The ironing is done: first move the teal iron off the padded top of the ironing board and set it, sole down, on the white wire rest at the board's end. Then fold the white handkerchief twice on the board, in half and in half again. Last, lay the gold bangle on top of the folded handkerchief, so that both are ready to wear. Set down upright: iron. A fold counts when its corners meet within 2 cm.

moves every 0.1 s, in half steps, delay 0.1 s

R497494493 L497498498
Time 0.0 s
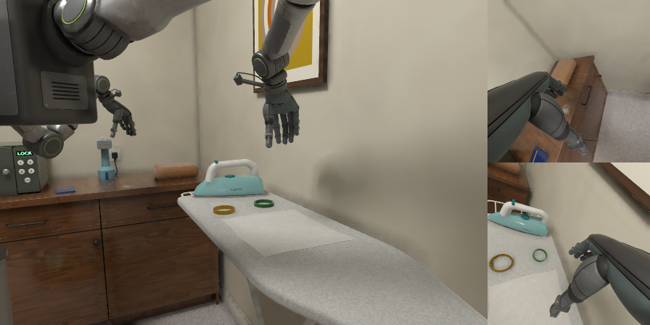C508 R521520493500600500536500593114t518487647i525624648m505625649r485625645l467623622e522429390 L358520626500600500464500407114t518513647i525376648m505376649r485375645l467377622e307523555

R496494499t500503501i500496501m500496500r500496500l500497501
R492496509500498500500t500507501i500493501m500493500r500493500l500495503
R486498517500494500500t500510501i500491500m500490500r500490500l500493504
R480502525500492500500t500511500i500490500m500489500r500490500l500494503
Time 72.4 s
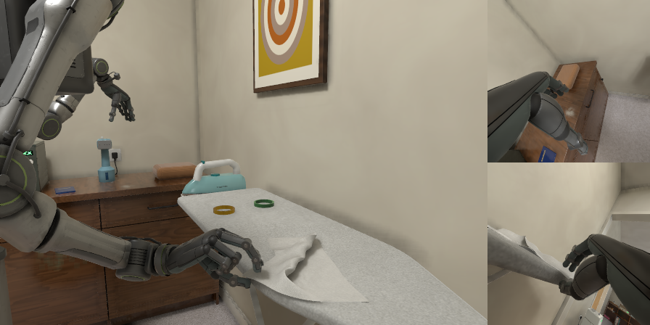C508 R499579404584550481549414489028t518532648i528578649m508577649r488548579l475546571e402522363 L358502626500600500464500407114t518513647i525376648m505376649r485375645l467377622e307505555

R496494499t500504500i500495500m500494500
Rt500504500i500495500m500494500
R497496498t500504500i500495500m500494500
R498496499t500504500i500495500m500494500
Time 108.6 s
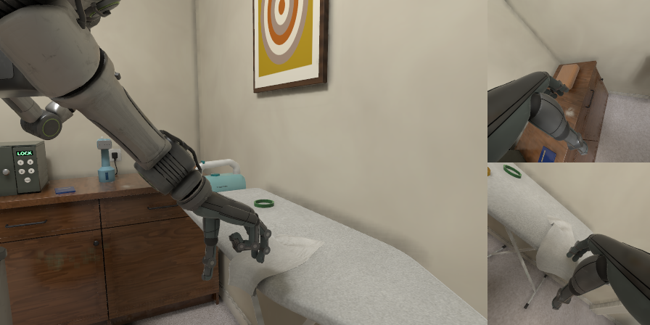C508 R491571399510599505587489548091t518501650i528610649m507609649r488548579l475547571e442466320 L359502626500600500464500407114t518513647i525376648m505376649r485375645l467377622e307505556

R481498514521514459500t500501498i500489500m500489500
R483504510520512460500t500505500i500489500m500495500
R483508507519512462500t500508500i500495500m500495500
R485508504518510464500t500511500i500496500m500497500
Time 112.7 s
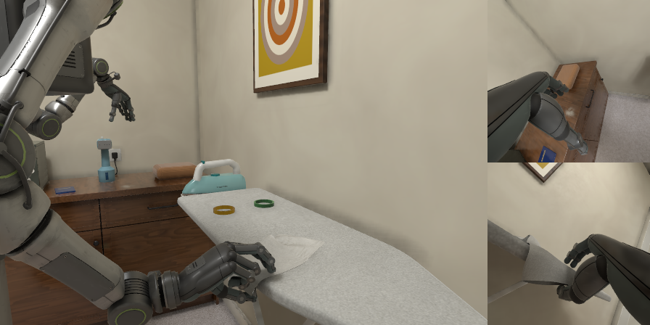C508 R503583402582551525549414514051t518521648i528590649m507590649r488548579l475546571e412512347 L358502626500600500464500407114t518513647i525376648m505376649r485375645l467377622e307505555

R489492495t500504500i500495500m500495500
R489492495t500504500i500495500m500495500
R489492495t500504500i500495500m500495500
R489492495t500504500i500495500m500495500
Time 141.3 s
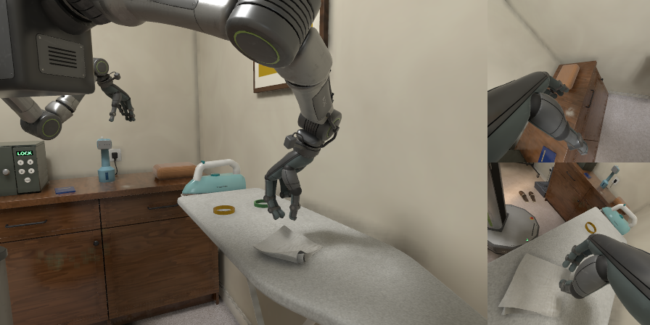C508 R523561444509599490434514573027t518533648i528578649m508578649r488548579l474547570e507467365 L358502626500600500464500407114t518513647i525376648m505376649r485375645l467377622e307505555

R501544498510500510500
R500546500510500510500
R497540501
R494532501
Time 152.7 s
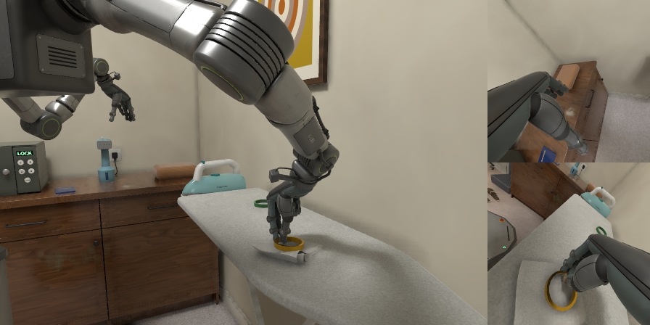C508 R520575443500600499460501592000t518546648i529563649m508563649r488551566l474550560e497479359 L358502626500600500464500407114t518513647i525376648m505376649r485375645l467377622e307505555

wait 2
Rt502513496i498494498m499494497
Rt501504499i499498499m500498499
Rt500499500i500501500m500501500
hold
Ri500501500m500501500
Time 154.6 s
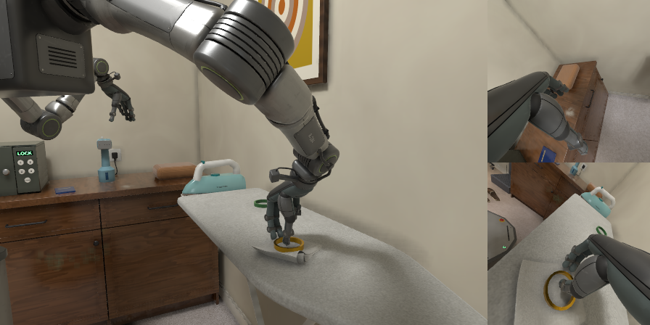C508 R521575443500600499460501592026t518534648i529578650m507578649r488549577l475546571e497479359 L358502626500600500464500407114t518513647i525376648m505376649r485375645l467377622e307505555

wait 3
R497494498
R497476498
R498454499
R501430498
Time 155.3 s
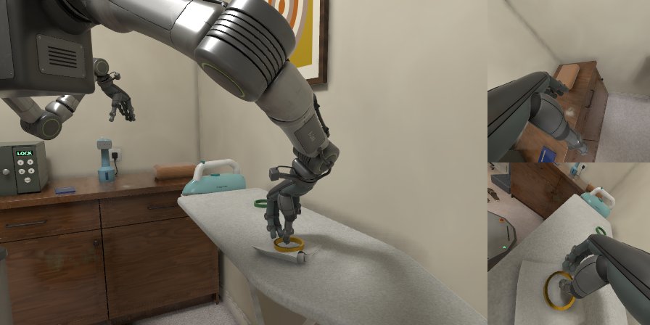C508 R520573443500600499460501592026t518534648i529578650m507578649r488548579l475547571e497478359 L358502626500600500464500407114t518513647i525376648m505376649r485375645l467377622e307505555

R504416498498498499500
R513406499489498495500
R522402500478500490500
R532402500469500486500
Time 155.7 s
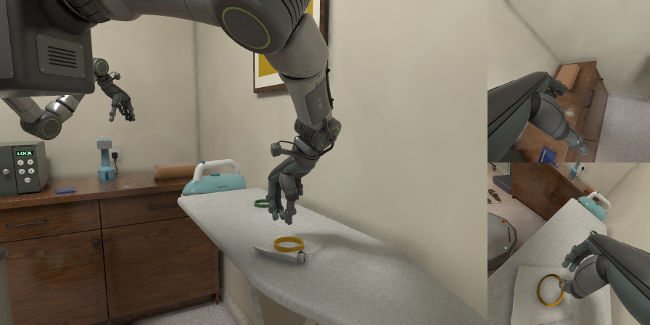C508 R522560443502600495459505591026t518534648i529578650m507578649r488548579l475547571e504463358 L358502625500600500464500407114t518513647i525376648m505376649r485375645l467377622e307505555

R537408499464500485500
R536422498467500484500
R528440498474500489500
R515462496
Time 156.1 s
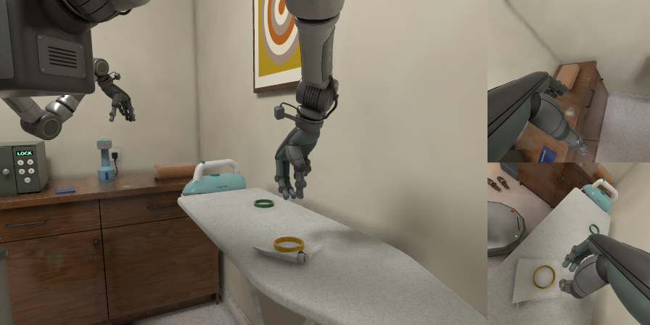C508 R529546442510597477461526588026t518534648i529578650m507578649r488548579l475547571e514440367 L358502626500600500464500407114t518513647i525376648m505376649r485375645l467377622e307505555

R507480497492500497500
hold
hold
R497496498
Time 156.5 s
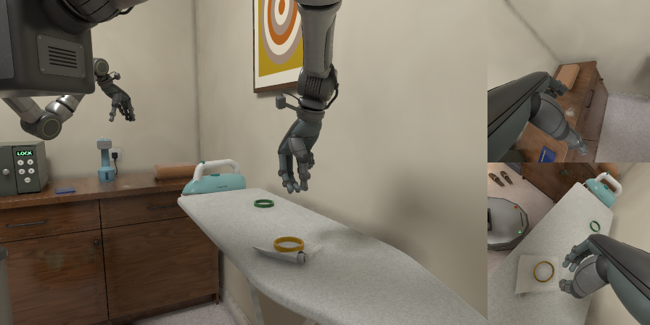C508 R530543442512595472461531587026t518534648i529578650m507578649r488548579l475547571e516434371 L358502625500600500464500407114t518513647i525376648m505376649r485375645l467377622e307505555

hold
hold
hold
hold
hold
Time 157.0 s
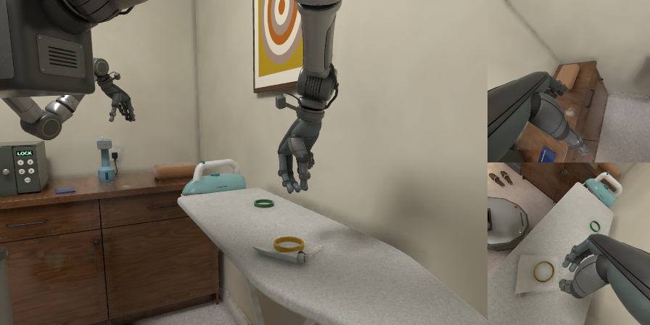C508 R530543442512595472461531587026t518534648i529578650m507578649r488548579l475547571e516434371 L358502626500600500464500407114t518513647i525376648m505376649r485375645l467377622e306505555

hold
hold
hold
hold
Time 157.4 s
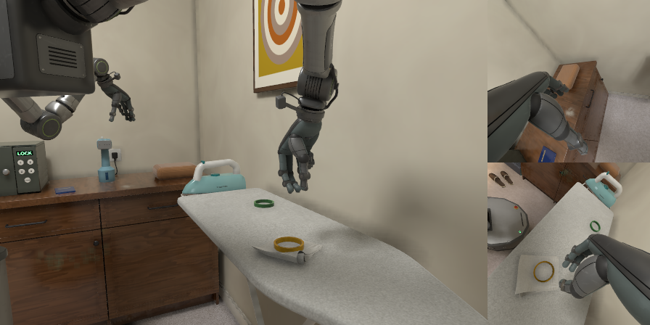C508 R530543442512595472461531587026t518534648i529578650m507578649r488548579l475547571e516434371 L358502626500600500464500407114t518513647i525376648m505376649r485375645l467377622e307505555

hold
hold
hold
hold
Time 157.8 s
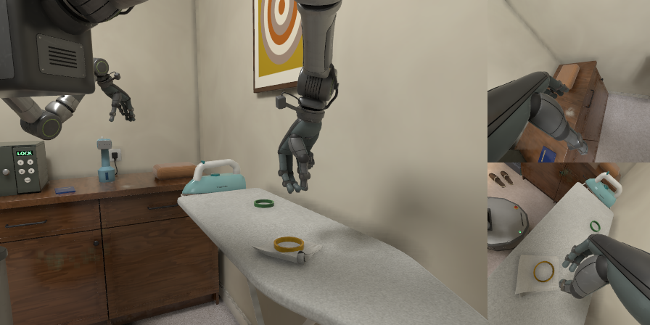C508 R530543442512595472461531587026t518534648i529578650m507578649r488548579l475547571e516434371 L358502626500600500464500407114t518513647i525376648m505376649r485375645l467377622e307505555

done
